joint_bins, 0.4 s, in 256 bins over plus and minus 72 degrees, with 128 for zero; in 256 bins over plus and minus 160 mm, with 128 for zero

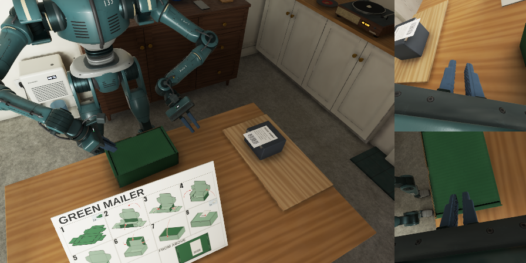R joints 75 36 -81 78 104 -65 -57, 545 -96 952, 2 55 -83, 100 2 4, 10. L joints 54 44 -86 109 -2 -82 59, 539 229 898, 81 29 -51, -4 -84 -55, 17. Torso joints 436. Base. Camera 1191 -116 1688, -59 32 -74, 45 89 4

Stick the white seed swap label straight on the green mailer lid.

132 124 129 110 131 117 117 0 137 116 117 93 124 118 102 55 127 128 128 128
